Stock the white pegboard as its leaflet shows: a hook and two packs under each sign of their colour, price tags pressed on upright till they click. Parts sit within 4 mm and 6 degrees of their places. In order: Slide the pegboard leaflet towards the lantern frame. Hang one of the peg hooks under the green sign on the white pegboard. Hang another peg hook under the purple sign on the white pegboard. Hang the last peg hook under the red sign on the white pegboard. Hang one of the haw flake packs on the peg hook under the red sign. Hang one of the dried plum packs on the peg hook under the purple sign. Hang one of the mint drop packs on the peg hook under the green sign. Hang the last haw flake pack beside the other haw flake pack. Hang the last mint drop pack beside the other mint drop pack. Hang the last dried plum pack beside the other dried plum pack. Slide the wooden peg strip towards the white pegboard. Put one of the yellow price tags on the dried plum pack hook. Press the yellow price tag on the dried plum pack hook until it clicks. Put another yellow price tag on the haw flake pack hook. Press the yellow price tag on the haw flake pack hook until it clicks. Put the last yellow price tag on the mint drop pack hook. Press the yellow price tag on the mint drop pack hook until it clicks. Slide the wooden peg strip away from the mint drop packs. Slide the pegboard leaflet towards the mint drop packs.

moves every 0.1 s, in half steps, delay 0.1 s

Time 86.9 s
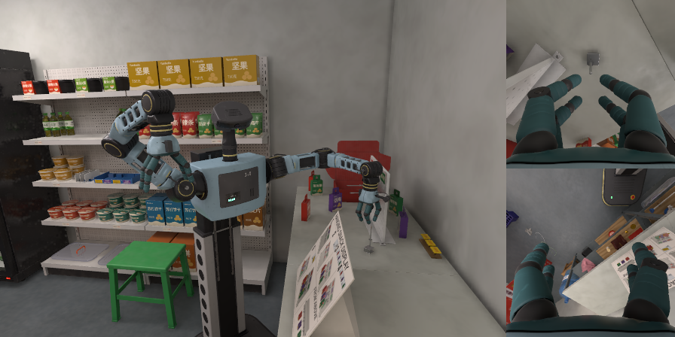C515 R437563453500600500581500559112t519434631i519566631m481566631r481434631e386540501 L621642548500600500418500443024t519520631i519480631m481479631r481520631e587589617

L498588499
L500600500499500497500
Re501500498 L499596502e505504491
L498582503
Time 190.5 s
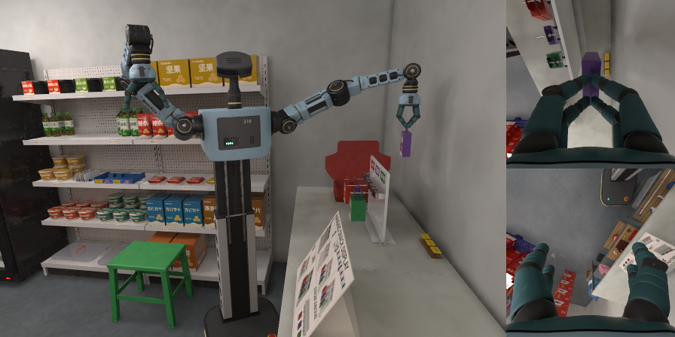C515 R409511510500600500596500527112t519434631i519566631m481566631r481434631e378489572 L669544577500600500595500468000t519506631i519494631m481494630r481506630e599509602

L495494503
Li500524485m500520488
hold
hold
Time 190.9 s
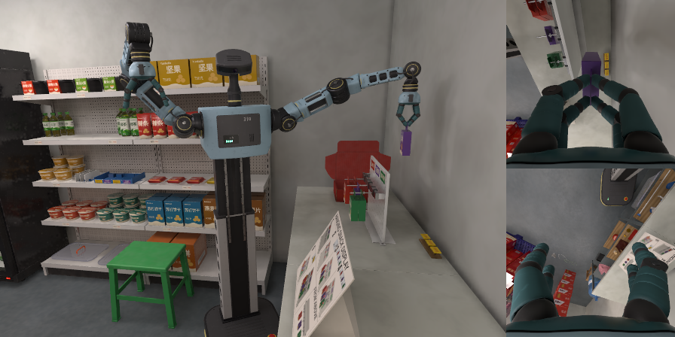C515 R409510510500600500596500527112t519434631i519566631m481566631r481434631e378486573 L669543577500600500595500468000t519506631i519494631m481494630r481506630e599506603

hold
hold
B503495509
B507487525
B513477543
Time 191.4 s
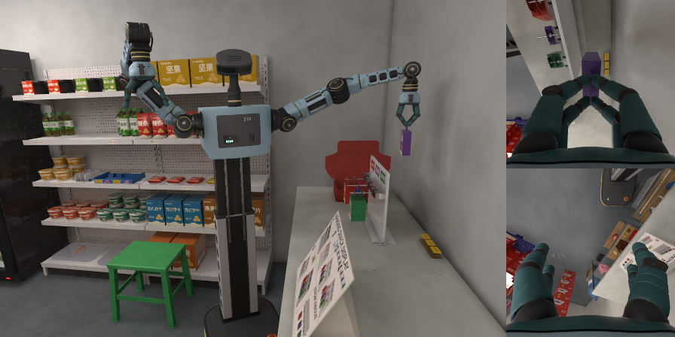C515 R409510510500600500596500527112t519434631i519566631m481566631r481434631e378486572 L669543577500600500595500468000t519506631i519494631m481494630r481506630e599506604

B518469557
B521465565
B521465565
B519469558
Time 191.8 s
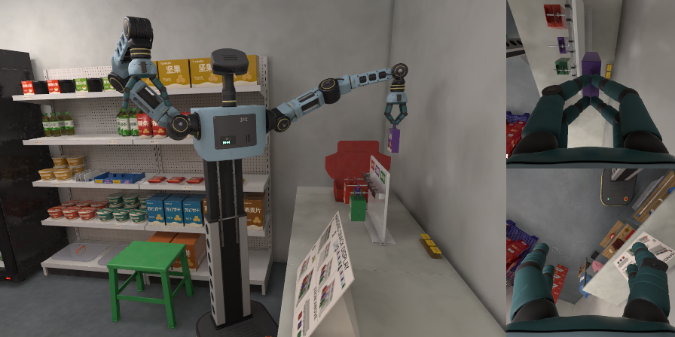C515 R416510491500600500591500542112t519434631i519566631m481566631r481434631e375487547 L662543598500600500599500483000t519506631i519494631m481494630r481506630e589506612

B515475546
B509485529
B503493515
B502492516
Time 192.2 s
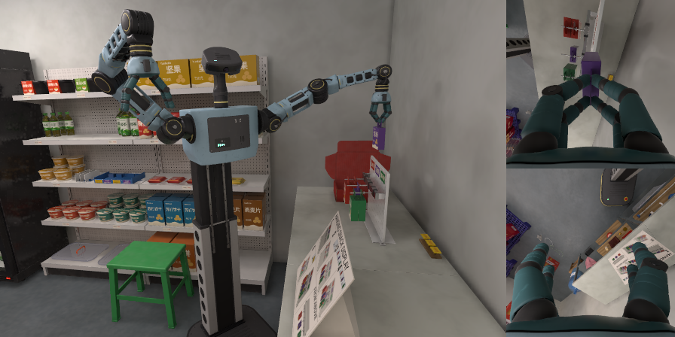C515 R423510474500600501585500553112t519434631i519566631m481566631r481434631e376486525 L653542611500600500600500496000t519506631i519494631m481494630r481506630e579506618

B503483530
B506472548
B509465560
B510462566
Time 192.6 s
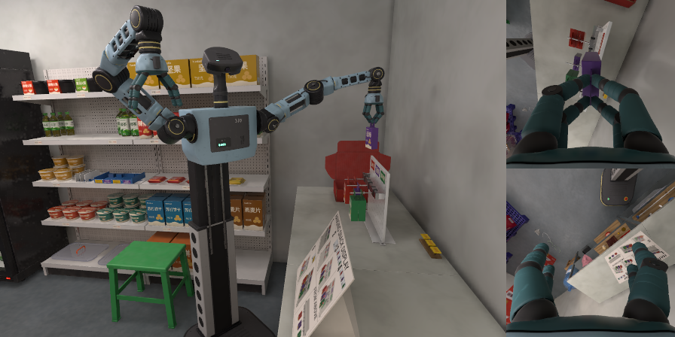C515 R431509470499600499579501561112t519434631i519566631m481566631r481434631e377487514 L648544627499600499600501505000t519506631i519494631m481494630r481506630e571506624

B510463564
B508468556
B506476543
B503487525
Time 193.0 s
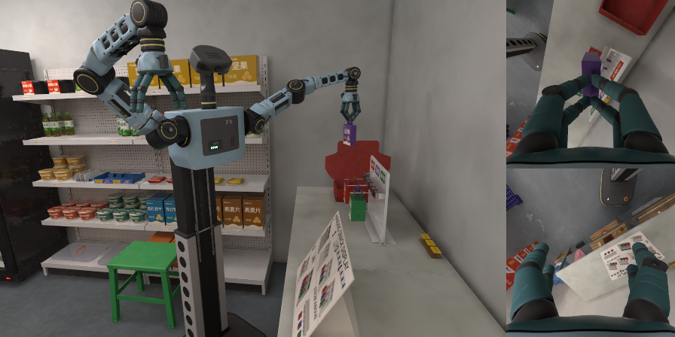C515 R440510450500600501567500574112t519434631i519566631m481566631r481434631e382486488 L625542644500600500597499523000t519506631i519494631m481494630r481506630e553506631

hold
hold
hold
hold
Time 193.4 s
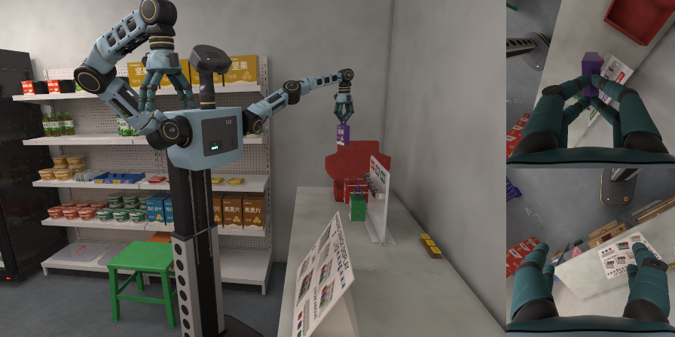C515 R445510449500600500564500577112t519434631i519566631m481566631r481434631e383486483 L621543651500600500596500527000t519506631i519494631m481494630r481506630e549506633

hold
hold
hold
hold
